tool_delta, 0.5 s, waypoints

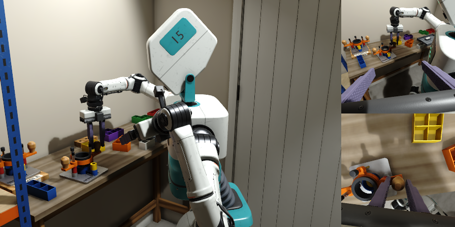R -329 576 1458, -1 100 -1, 77 1 64, 41. L -85 367 1029, -38 46 80, 85 -16 50, 128. Base. Camera 1515, 0 28 96, 100 0 0

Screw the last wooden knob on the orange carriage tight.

R500500501500501380500 B500500500
